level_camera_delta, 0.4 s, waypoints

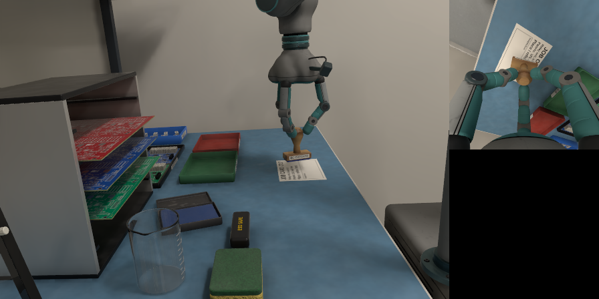R 153 218 860, -1 100 0, -100 -1 8, 27, tips 0 -23 178, 20 12 178, -21 11 178. Camera 1223, -2 29 96, 100 8 0

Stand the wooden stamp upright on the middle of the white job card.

R505512505501500499485t500505498i495496497m506497497
